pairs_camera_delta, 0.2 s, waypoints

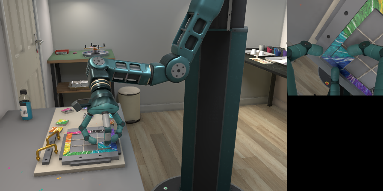R -116 144 829, 6 100 2, -29 0 96, 51, tips 0 -33 138, 29 17 138, -29 17 138. Base. Camera 1150, -1 -95 -32

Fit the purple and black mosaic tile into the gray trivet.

position x=-5 y=-19 z=+7 rotation rx=+0.8 ry=-4.3 rz=+6.6 grip=-1 thumb thumb_x=+0 thumb_y=+0 thumb_z=+0 index index_x=+0 index_y=+0 index_z=+0 middle middle_x=+1 middle_y=+0 middle_z=+0 | base forward=+0 left=+0 turn_left=+0.0
